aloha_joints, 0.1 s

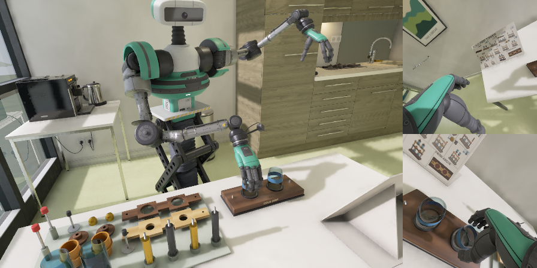R joints 34 15 -54 94 -3 -88 71, 499 -42 823, 0 -1 -100, 94 -34 0, 67, tips 15 6 124, 21 87 125, 4 88 126, -12 89 122, -27 88 109. L joints 88 98 -56 103 93 -81 6, 410 489 1205, 0 0 -100, -100 1 0, 96, tips 15 12 123, 21 -106 124, 4 -106 125, -13 -107 122, -28 -104 102. Torso joints 307. Base. Camera 952 -597 1309, -74 55 -38, 62 79 -5
[1.537, 1.703, -0.977, 1.797, 1.631, -1.413, 0.111, 1.00, 0.015, 0.012, 0.123, 0.021, -0.106, 0.124, 0.004, -0.106, 0.125, -0.013, -0.107, 0.122, -0.028, -0.104, 0.102, 0.590, 0.262, -0.939, 1.634, -0.045, -1.542, 1.232, 0.70, 0.015, 0.006, 0.124, 0.021, 0.087, 0.125, 0.004, 0.088, 0.126, -0.012, 0.089, 0.122, -0.027, 0.088, 0.109, 0.307, 0.000, 0.000, 0.000]

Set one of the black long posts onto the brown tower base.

[1.537, 1.703, -0.977, 1.797, 1.631, -1.412, 0.110, 1.00, 0.015, 0.012, 0.123, 0.021, -0.106, 0.124, 0.004, -0.106, 0.125, -0.013, -0.107, 0.122, -0.028, -0.104, 0.102, 0.596, 0.262, -0.932, 1.652, -0.039, -1.564, 1.223, 0.70, 0.015, 0.005, 0.124, 0.021, 0.088, 0.125, 0.004, 0.089, 0.126, -0.012, 0.089, 0.122, -0.028, 0.090, 0.109, 0.307, 0.000, 0.000, 0.000]
